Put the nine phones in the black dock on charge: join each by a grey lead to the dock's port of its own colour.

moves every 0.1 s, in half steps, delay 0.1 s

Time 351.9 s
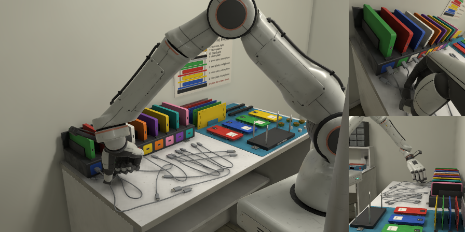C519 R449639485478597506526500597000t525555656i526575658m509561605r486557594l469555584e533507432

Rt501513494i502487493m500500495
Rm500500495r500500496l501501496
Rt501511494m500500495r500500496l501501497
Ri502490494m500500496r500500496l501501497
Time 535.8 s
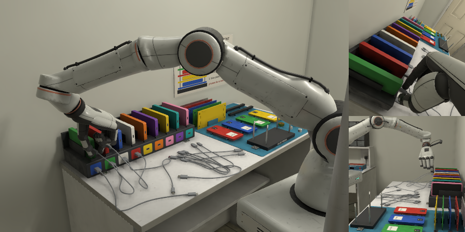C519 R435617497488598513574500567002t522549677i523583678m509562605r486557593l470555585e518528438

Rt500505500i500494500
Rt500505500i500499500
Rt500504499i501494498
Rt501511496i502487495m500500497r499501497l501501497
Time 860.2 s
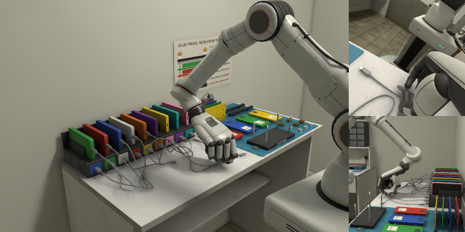C519 R542640512511599503565495424000t524551655i526577656m509563594r486559583l469558576e565514472

R494496498500476500500t501509496i501494497m500500497r500501498l500501498
R492498497500476500500
R492498497502476500500
R494498498502476500500m500501499r499501498
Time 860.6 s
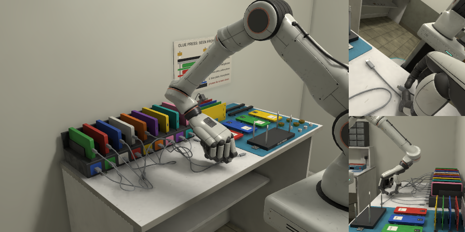C519 R541639512510599505578495437000t524551656i526577656m509563590r486560581l469559573e563513469

R494498498500476500500
R494498498500476500500
R494498500500476500500
R494498500500476500500
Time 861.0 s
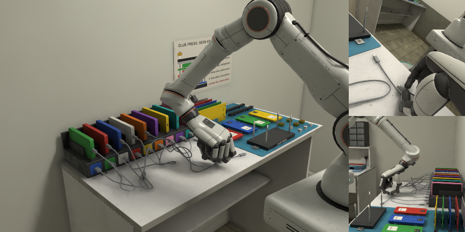C519 R539639511509599507588495453000t524551656i526577656m509564589r485561579l469559573e561512466

R494498500500476500500
R494498500500476500500
R494498498500476500500
R494500498502476500500
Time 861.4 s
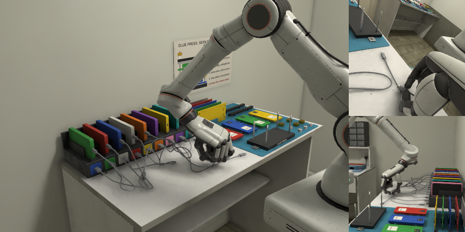C519 R537639511508599508595495470000t524551656i526577656m509564589r485561579l468559573e561511462

R494498500502474500500
R494496502500476500500
R494498500500476500500
R494500500500474500500
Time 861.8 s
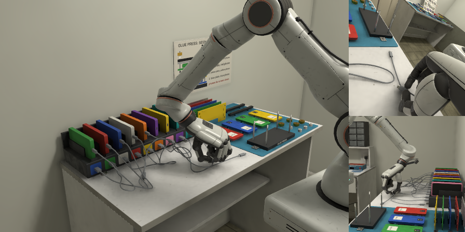C519 R535639512506599510599495488000t524551656i526577656m509564589r485561579l468559573e560509459

R494498500500474500500
R494498502500472502500
R492498501502472502500
R496500500502478500500
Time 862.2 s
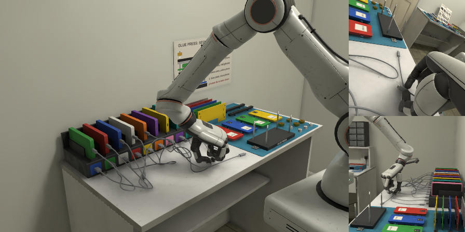C519 R533639512504599510600495508000t524551656i526577656m509564589r485561579l468559573e561507456

R498500500500488500500
R500500500500502500500
R504500498500514500500
R508502497500526500500
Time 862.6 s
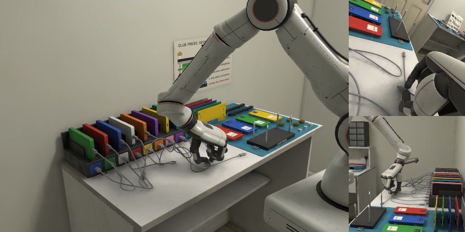C519 R532639512503599511598495518000t524551656i526577656m509564589r485561579l468559573e561506454

R512502497500530500500
R510502497500522500500
hold
hold
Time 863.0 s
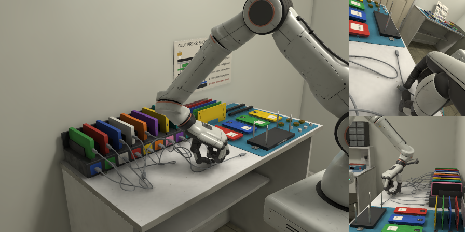C519 R533640512505599510600495500000t524551656i526577656m509564589r485561579l468559573e560508457

hold
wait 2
R502500498504500500500
R504504498512498501500
R504504496516498501500
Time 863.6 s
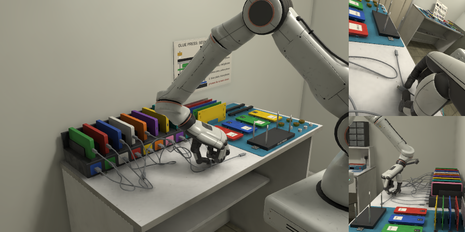C519 R533640511505599511600495499000t524551656i526577656m509564589r485561579l468559573e559508457

R504504496516498501500
R504504496512498501500
R504504498
hold
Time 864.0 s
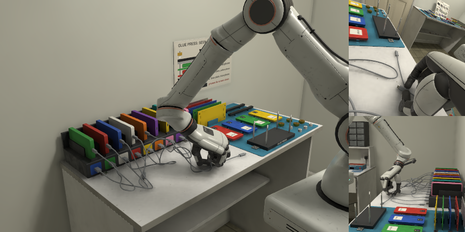C519 R534642511504598522600496500000t524551656i526577656m509564589r485561579l468559573e559507454

hold
hold
R502500498t501505497i501497499
R502500498502500500500t500500499i500499500
Rt500499500i500501500
